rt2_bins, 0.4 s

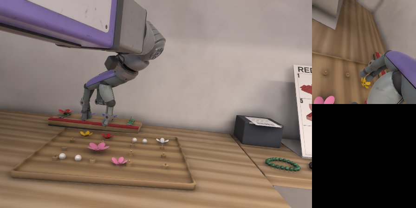R 639 42 80, 3 6 -100, 35 94 7, 50, tips 15 15 122, 23 81 123, 6 80 123, -8 31 78, -18 32 70. Base. Camera 77 -215 225, 97 18 -16, 20 -98 9

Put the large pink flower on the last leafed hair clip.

0 102 112 114 128 129 122 118 128 128 128 128 128 128 128 128 128 128 128 128 128 128 128 128 128 128
